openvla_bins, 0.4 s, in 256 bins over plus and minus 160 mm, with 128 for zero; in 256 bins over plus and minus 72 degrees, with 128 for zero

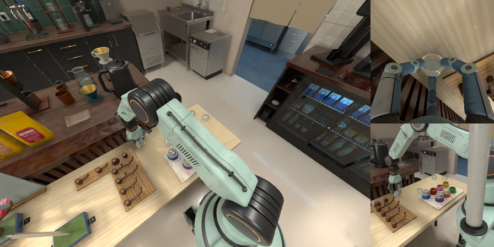R -292 117 833, 0 62 79, -49 69 -54, 40, tips 0 -27 146, 24 14 146, -25 15 146. Base. Camera 754, 0 -62 -78

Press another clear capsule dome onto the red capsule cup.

137 108 100 128 130 131 46 128 128 128 128 128 128 128 128 128 128 128 128
